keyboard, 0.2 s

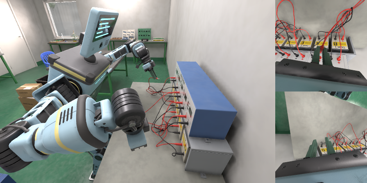R -11 378 303, 8 94 33, -26 -30 92, 28. L 122 399 892, 47 85 -23, 43 1 90, 10. Base. Camera 1444, -1 51 86, 100 3 0

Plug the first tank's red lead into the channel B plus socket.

L> d43 f11 s25 q10 x10
